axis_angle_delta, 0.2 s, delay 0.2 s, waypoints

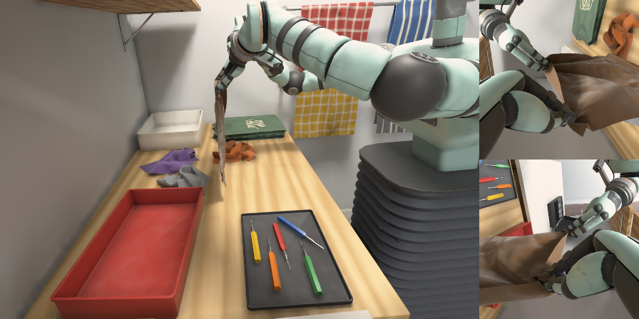R 624 -142 1127, 60 18 -78, -12 98 14, 0, tips 12 33 105, 18 41 105, 4 40 105. L 627 11 1128, 61 -11 -79, 6 99 -9, 0, tips 11 -43 103, 19 -39 104, 6 -43 105. Base. Camera 619 715 1258, -4 -90 -43, -100 6 -5

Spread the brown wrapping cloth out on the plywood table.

right position: 2.1 0.9 -2.0; rotation: -0.85 0.37 -0.38 0.3; thumb: 0.4 2.8 -1.4; index: -0.3 -1.8 -0.9; middle: 0.1 -1.0 -0.5
left position: 2.1 0.9 -2.0; thumb: 0.5 -2.1 -1.2; index: -0.4 1.6 -0.9; middle: -0.2 1.0 -0.6
base: 0.0 0.0 0.0
